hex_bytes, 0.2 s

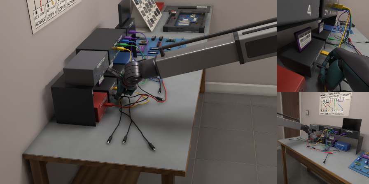R -127 756 1427, -48 87 7, 22 4 97, 0, tips 17 36 105, 19 56 104, 7 32 71, -8 28 64, -17 31 57. Base. Camera 777, -2 46 89, 100 4 0

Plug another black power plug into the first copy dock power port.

82E804810800800800FE680482A7E180A7D87DA80180D7F77F480D7F2800800800800800800
